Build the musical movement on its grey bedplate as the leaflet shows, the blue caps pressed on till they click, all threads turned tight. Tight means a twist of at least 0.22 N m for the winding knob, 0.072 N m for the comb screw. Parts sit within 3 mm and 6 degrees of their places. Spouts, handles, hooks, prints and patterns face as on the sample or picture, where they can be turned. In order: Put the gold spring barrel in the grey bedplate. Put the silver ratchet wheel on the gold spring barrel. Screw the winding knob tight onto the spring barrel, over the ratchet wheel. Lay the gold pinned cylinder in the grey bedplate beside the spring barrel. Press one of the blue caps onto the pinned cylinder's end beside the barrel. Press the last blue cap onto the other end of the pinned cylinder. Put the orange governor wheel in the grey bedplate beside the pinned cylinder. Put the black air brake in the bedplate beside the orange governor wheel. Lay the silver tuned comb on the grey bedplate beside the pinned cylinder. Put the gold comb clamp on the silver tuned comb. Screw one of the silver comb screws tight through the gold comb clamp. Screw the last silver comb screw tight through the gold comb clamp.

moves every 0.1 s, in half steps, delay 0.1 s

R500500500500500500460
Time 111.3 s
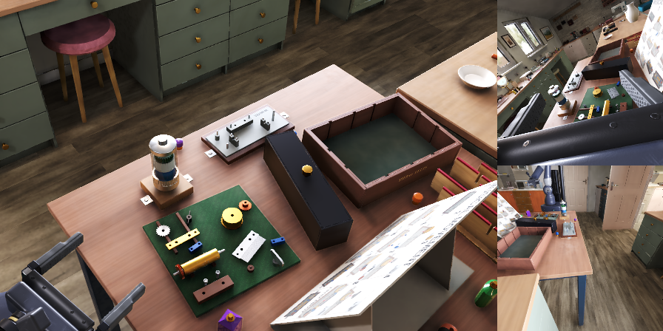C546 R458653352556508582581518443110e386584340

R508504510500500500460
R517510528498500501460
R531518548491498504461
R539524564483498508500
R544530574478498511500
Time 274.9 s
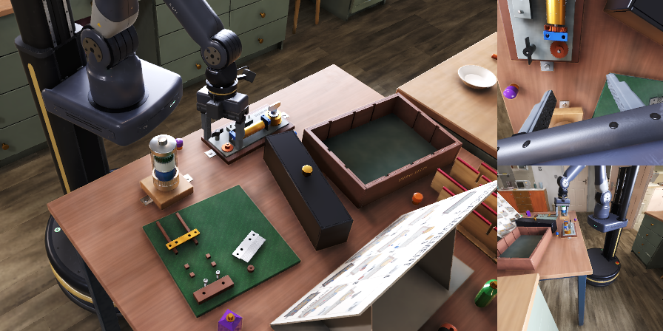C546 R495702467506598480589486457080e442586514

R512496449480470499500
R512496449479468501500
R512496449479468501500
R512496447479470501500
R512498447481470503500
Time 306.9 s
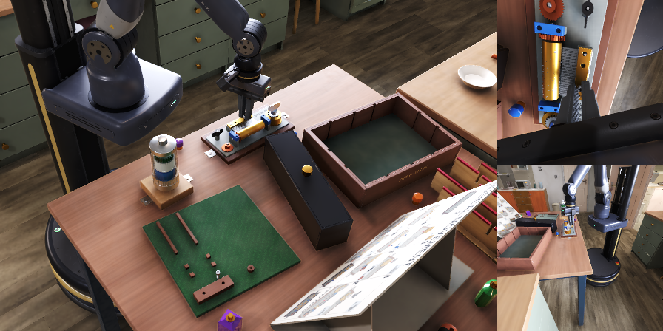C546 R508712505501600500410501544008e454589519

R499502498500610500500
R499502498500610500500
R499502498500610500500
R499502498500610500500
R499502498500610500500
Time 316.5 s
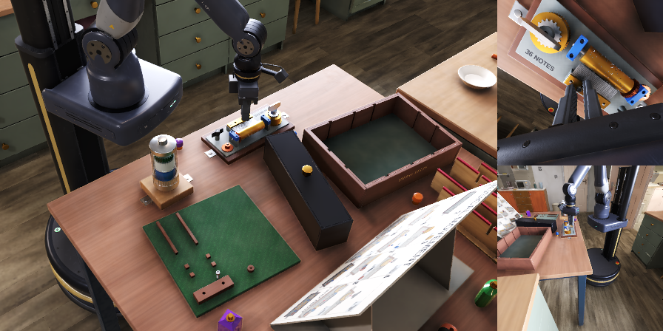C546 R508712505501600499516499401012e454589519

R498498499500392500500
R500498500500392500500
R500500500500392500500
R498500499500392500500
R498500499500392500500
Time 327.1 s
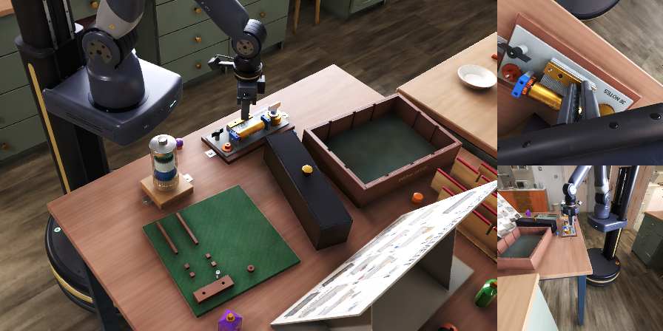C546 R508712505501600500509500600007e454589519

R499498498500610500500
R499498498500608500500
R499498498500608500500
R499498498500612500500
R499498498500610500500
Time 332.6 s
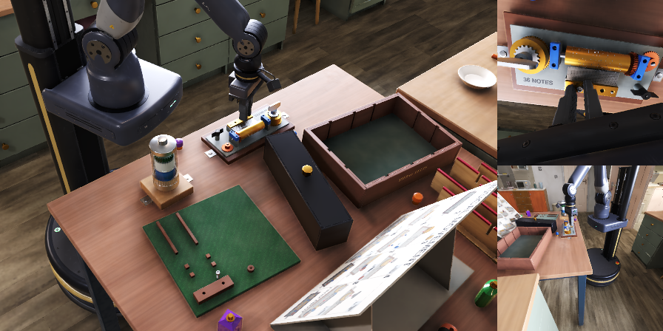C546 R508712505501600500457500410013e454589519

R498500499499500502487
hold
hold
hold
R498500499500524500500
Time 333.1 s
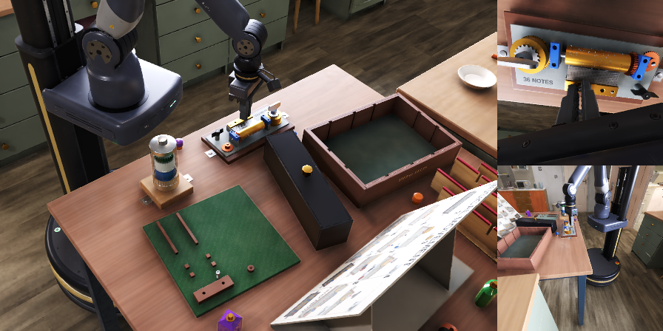C546 R508712505501600500457500410007e454589519

R500500500500566500500
R500500500500594500500
R500500500500604500500
R500500500500604500500
R500500500500604500500
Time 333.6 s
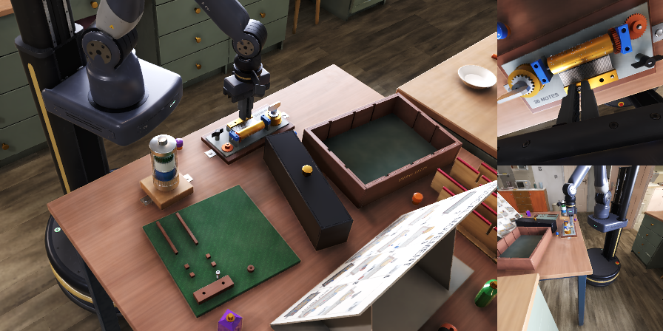C546 R508712505501600500413501451006e454589519

R500500500500606500500
R501500498500606500500
R499500498500606500500
R501500498500606500500
R501500498500606500500
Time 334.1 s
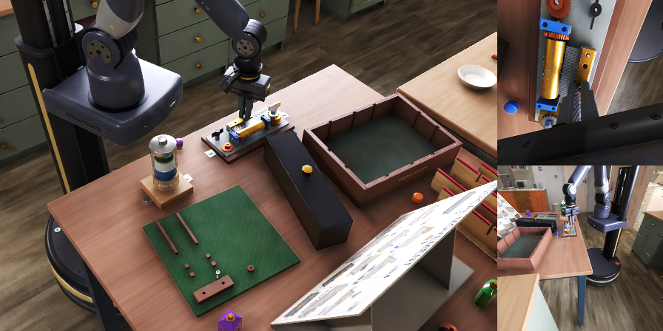C546 R508712505501600500411501546006e454589519

R501500498500606500500
R501500498500604500500
R501500498500604500500
R501500498500606500500
R501500498500604500500
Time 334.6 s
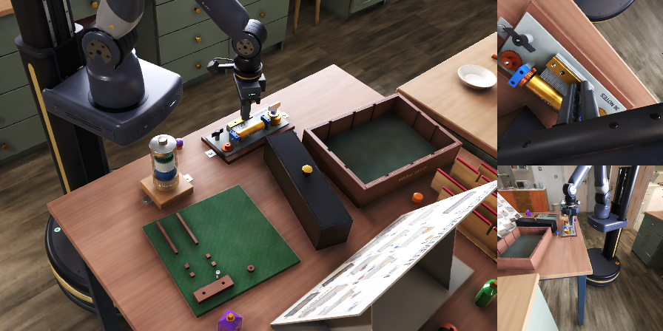C546 R508712505501600500490500599006e454589519

R501500498500604500500
R503500497501610498500
R503500495499608498500
R503500495498608499500
R503500495498606499500
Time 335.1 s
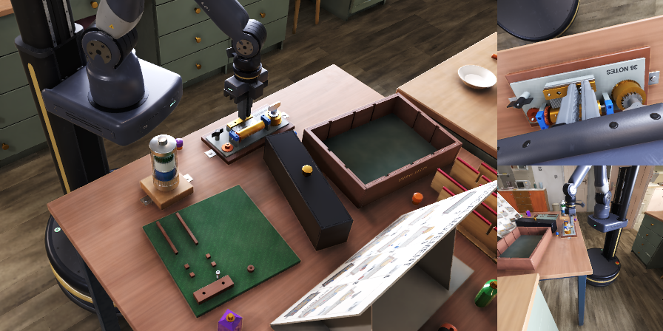C546 R508712505501600500577499564007e454589519

R502500494498606499500
R502500494498608499500
R500500494498606499500
R500500494498606499500
R498500493500606500500
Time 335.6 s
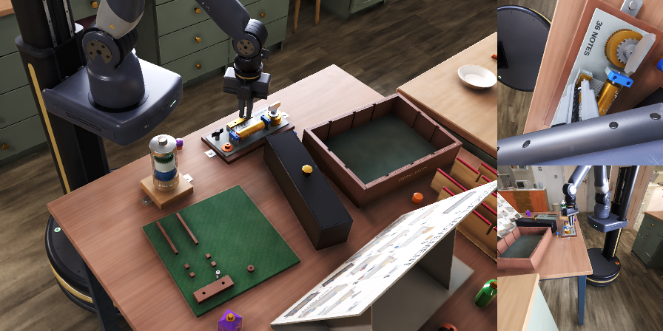C546 R508712505501600500598499480007e454589519

R499500496500586500500
R499500498498550499500
R499500498498522499500
R499500498500512500500
R501500498500508500500
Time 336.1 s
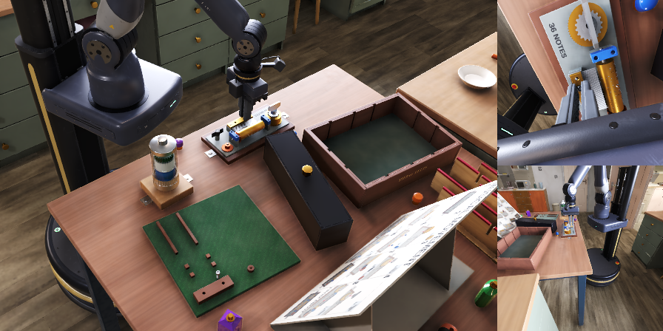C546 R508712505501600500560499420007e454589519

R501500498500506500500
hold
hold
R501500498500500500510
R501500498500500500507
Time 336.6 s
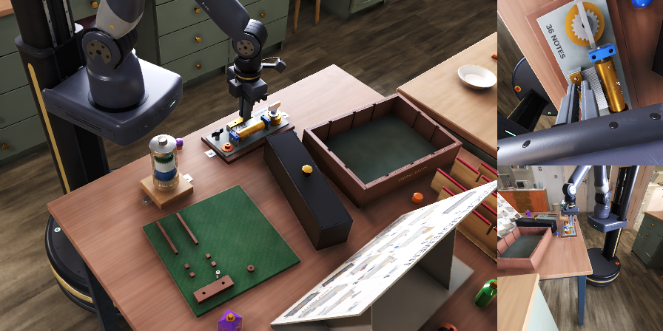C546 R508712505501600500557499418007e454589519

hold
hold
R497488497
R496472491
R496464470499494498503
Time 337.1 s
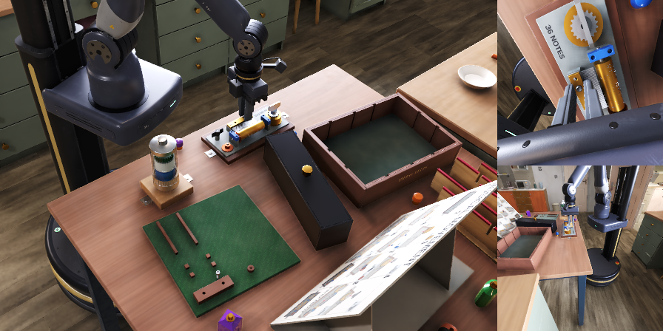C546 R508711504501600500557499418014e454589519

R495470443495484495500
R494480430492476492500
R495486432488470491500
R496490439484468490500
R497492441482470489500
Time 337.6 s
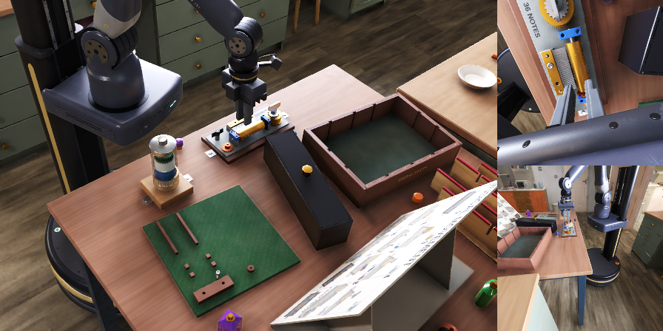C546 R507704490507600495570491429017e447587517

R497494441482470489500
R497496443482470491500
R497494441479470492500
R497494441479470492500
R495496441481470493500
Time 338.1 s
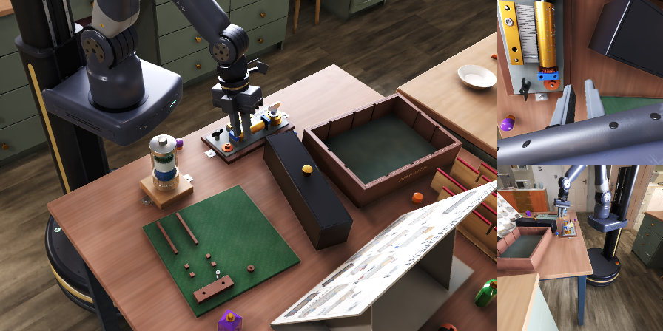C546 R507703474519596481585474454017e443586515

R495496441481472495500
R496496437480470497500
R496496437481468501500
R494498436482470504500
R494498436482468504500
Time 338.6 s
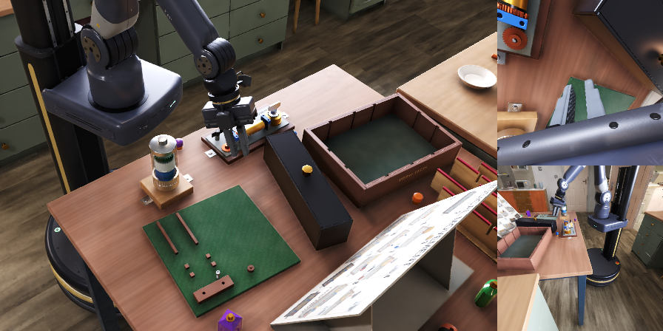C546 R505702457529591471593466486017e443587510

R492498436484468506500
R492500436487468509500
R492500436489468511500
R492500438492468514500
R492500438493468517500
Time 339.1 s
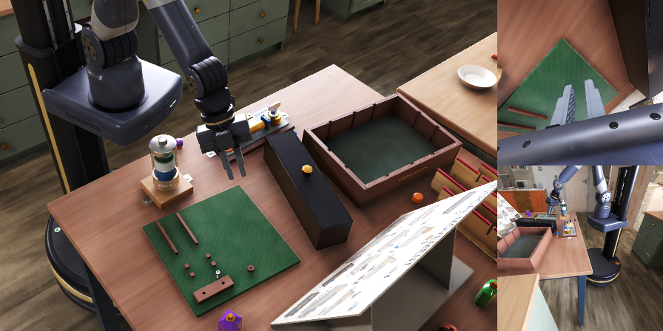C546 R504702440532589468594473519017e444590502

R491502442497468518500
R490504444499468518500
R490504444501468519500
R490504445503470519500
R489504447505470520500
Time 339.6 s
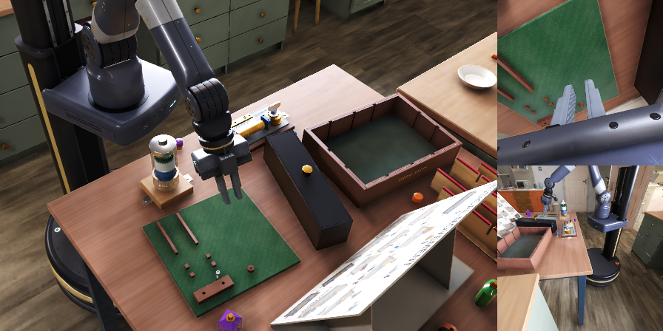C546 R501702423525594475587490547017e447595491

R489504447507470519500
R491504448507470519500
R491506450507472519500
R491506450510470517500
R491508448510470515500
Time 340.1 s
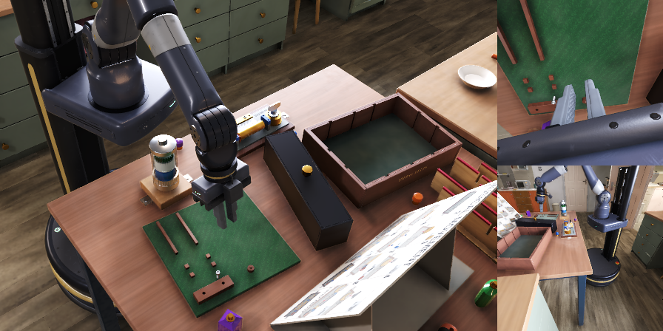C546 R499704409512598487572500570017e452604478

R489508447510470515500
R490512445509472513500
R490516437506474508500
R492520446505482505500
R495522465501492502500
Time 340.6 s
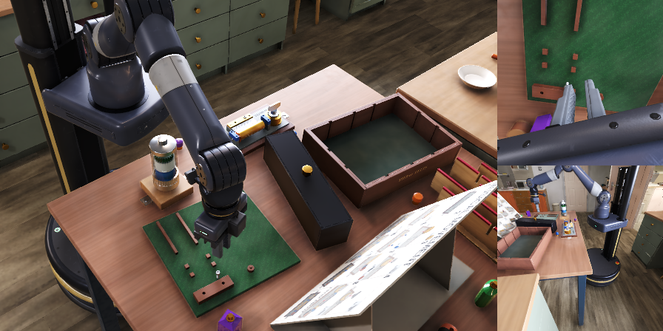C546 R496707393502600498550501587017e456620464

R497518481
R498510491
R499502498500500500500
hold
hold
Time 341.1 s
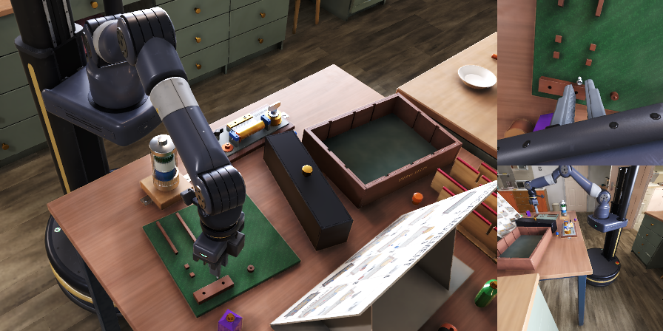C546 R496711388500600499546501589017e457627459

hold
hold
hold
R499498504
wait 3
R498504501
R498512501
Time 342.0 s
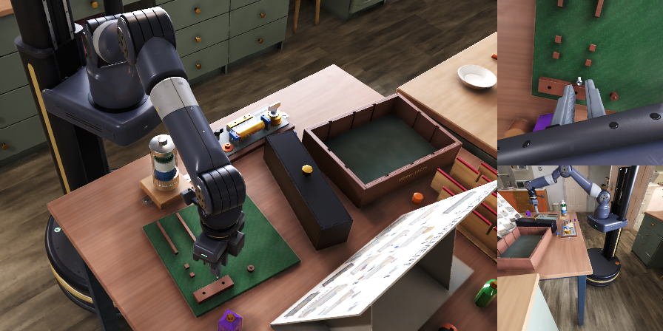C546 R496711388500600499546501589017e457627459

R498516501
R499516502
R499512502
R499508502
hold
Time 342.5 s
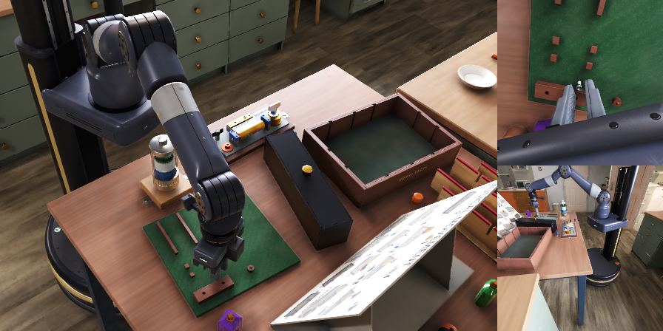C546 R495716388500600499546501589017e458628459

hold
R498498501500498500483
hold
hold
hold
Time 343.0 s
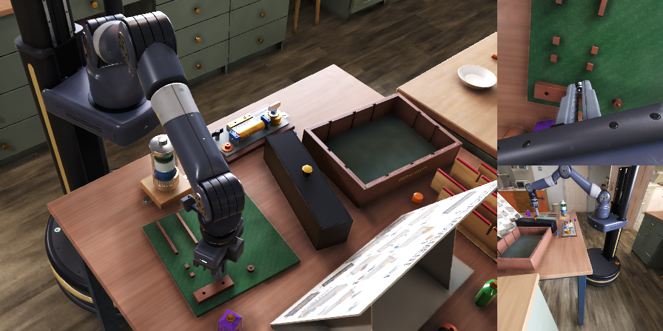C546 R495716388500600499546501589008e458629458

hold
hold
R499476504
R500452506498498499500
R500442523497488497500
R501446542495478495500
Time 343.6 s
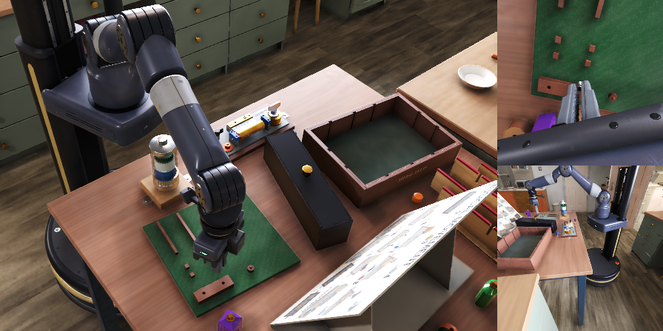C546 R496710389501600498544501590007e457626460

R503456549493470494500
R503472544491466494500
R503482542489466493500
R504484540488466492500
R504486540486466492500
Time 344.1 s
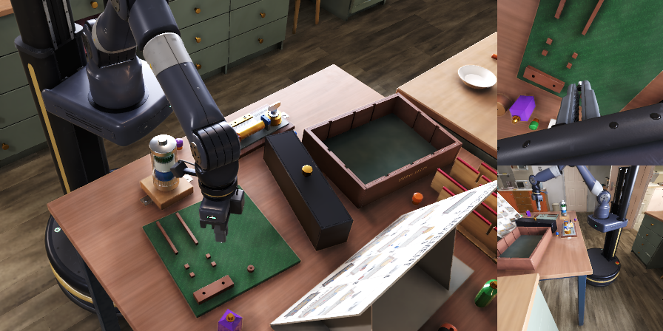C546 R497701401508599491516507598007e453610472

R504488540486466492500
R504488540485466494500
R504490540485466496500
R504490540483466495500
R504490540483466495500
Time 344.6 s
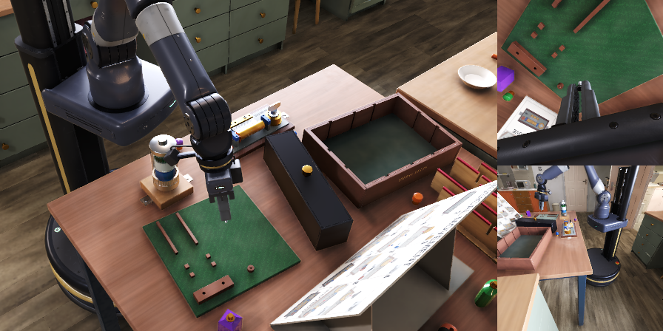C546 R498698411518596481485522596007e449600483

R504492540484468498500
R503494542484468500500
R503492542484468500500
R503492544483466502500
R503494542482466504500
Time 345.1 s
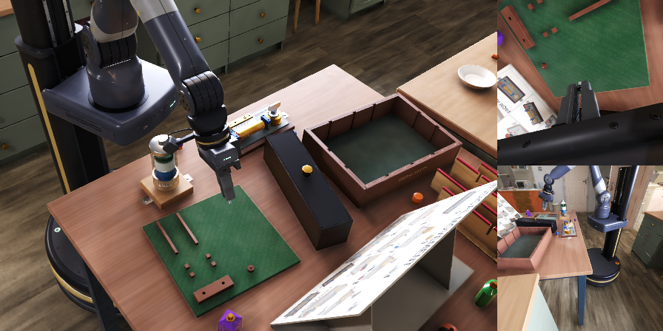C546 R499696423526592472457537582007e445593494

R501496542484466504500
R503496544486466505500
R502496546486466507500
R502496546485468508500
R502496546487468511500
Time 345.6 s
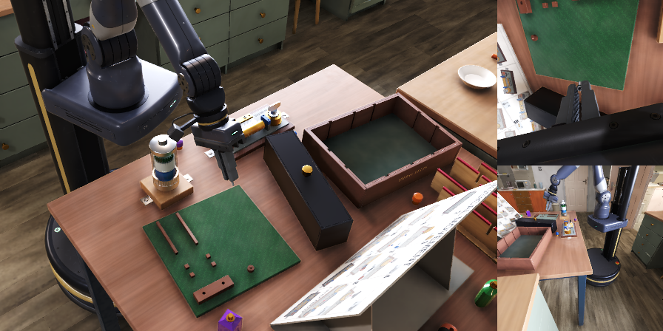C546 R501695435531589468431545557007e441589503

R502498546489466511500
R500500548491466512500
R500500548492466514500
R500500548492466514500
R500500546494466515500
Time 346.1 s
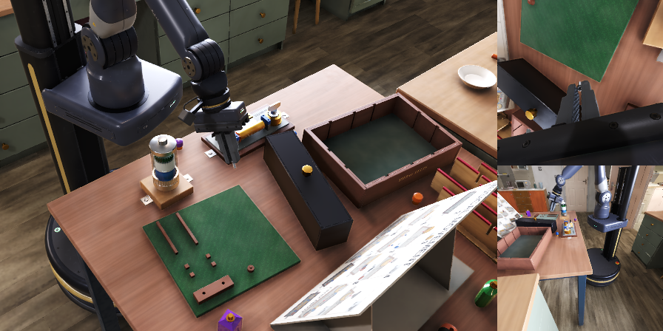C546 R501695448530590468412539528007e439586510

R500502548496466515500
R500502546498468516500
R500502546500468516500
R500502548499466518500
R498504545501466519500
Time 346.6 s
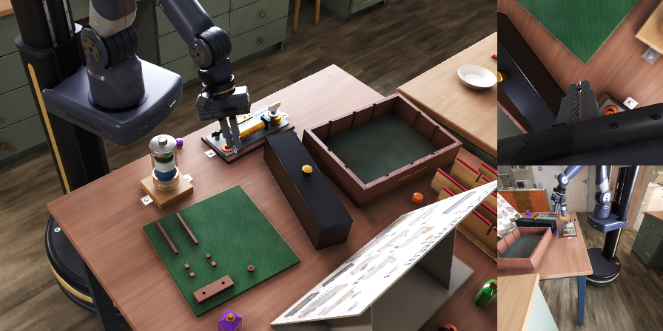C546 R501696461525593474403525497007e437585515

R498504545504468518500
R498504545504466516500
R500504546504466516500
R499504543506468516500
R499506543508466515500
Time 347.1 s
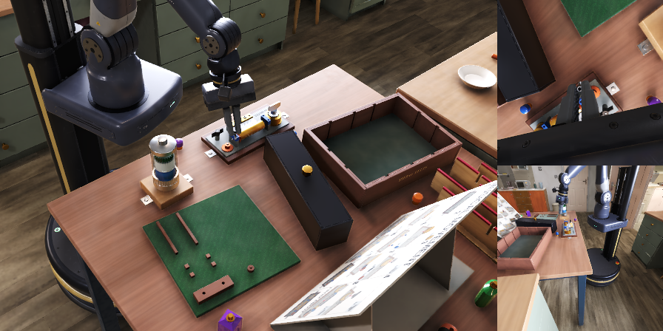C546 R502697472517597482405511469007e438585517

R498506545508466515500
R498506545507466514500
R501508544507466512500
R500510546509466511500
R498512547509466511500
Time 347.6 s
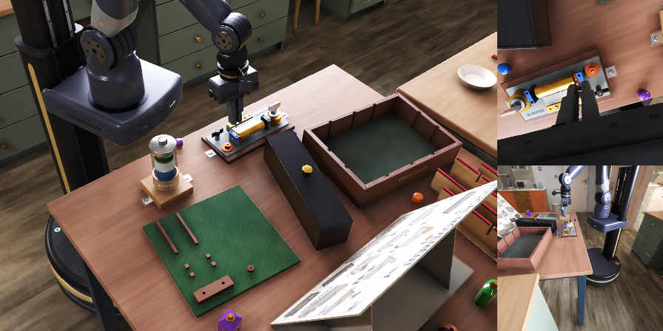C546 R502699486507600493421501438007e440585518

R498516553508470508500
R499522556507474506500
R499526541503482503500
R500524523
R499516512500498500500
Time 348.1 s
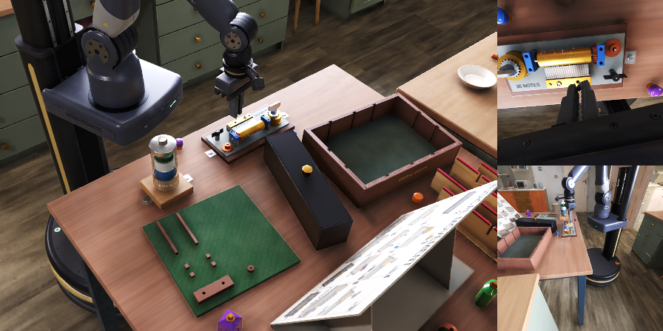C546 R502705498501600499438500422007e445586519

R498508506
R499504502
hold
hold
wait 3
R499500496
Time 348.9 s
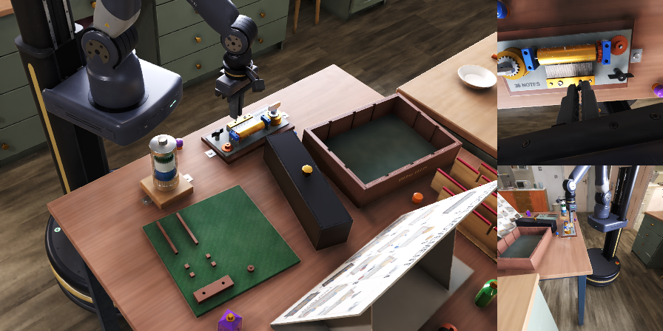C546 R502707500501600499438500422007e447587519

hold
hold
hold
R498502499
R496504501501500498500
R496504501
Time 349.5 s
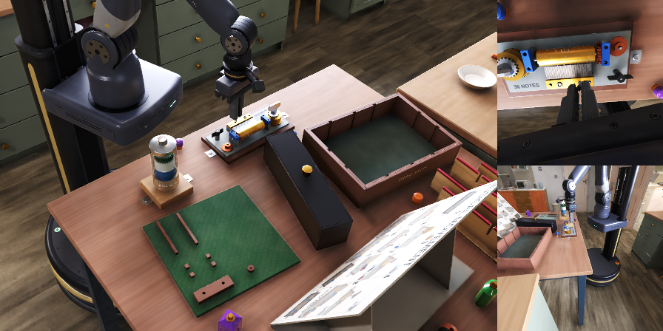C546 R502708499501600499438500422007e447587519

R498504499
R498506499
R498506499
R498508499
R500510500
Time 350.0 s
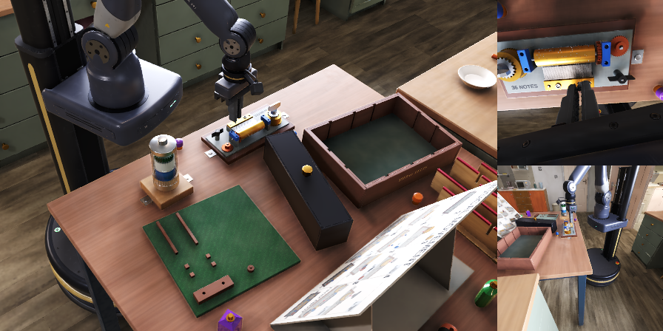C546 R502709499502600499438501422007e447587519

R500512500
R498512499
R498508499
hold
hold
R499502498500546500500
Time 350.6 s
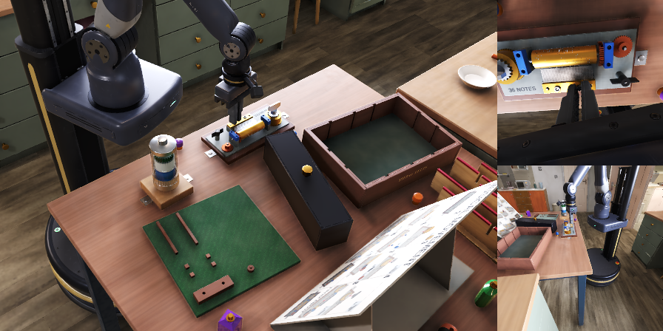C546 R502711500502600499438501422007e450588518

R499502498500590500500
R499502498501606498500
R499502498501608498500
R499502498501608498500
R499502498500610500500
